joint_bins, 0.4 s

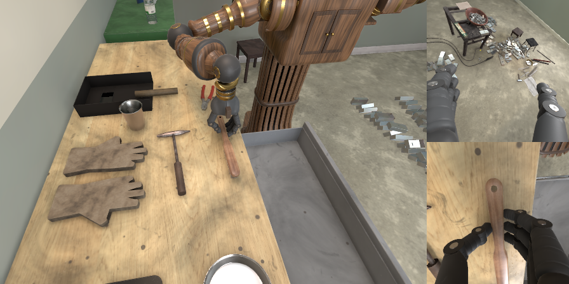R joints 3 74 115 -104 99 114, 430 -466 192, 1 0 -100, -1 100 0, 15, tips 0 -17 144, 23 16 146, 0 16 146, -23 15 146. L joints 41 95 112 -117 101 -27, 455 628 583, 54 56 -63, 79 -60 15, 126, tips 0 76 145, 23 -74 147, 0 -74 147, -23 -74 147. Torso joints 711. Camera 958 -593 745, -65 11 -76, 16 99 1

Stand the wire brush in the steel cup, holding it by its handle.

129 143 128 142 125 122 0 128 128 128 128 128 128 128 128 128 128 128 128 119 140 128 137 116 134 255 128 128 128 128 128 128 128 128 128 128 128 128 128
